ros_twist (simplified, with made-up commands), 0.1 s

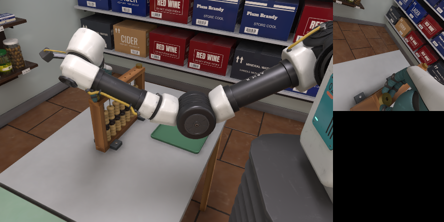R 601 -284 230, 0 0 -100, 19 -98 1, 18, tips 14 30 124, 24 63 125, 7 64 125, -10 42 56, -22 42 51. Base. Camera 340 381 650, 4 -82 -57, -100 -8 4

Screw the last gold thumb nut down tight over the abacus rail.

twist: {linear: {x: 0.000, y: 0.000, z: 0.000}, angular: {x: 0.00, y: 0.00, z: 0.00}}
gripper: {position: 0.003}
thumb: {thumb_x: 0.000, thumb_y: 0.000, thumb_z: 0.000}
index: {index_x: 0.000, index_y: 0.000, index_z: 0.000}
middle: {middle_x: 0.000, middle_y: 0.000, middle_z: 0.000}
ring: {ring_x: 0.000, ring_y: 0.000, ring_z: 0.000}
little: {little_x: 0.000, little_y: 0.000, little_z: 0.000}
cmd_vel: {linear: {x: 0.000, y: 0.000}, angular: {z: 0.00}}
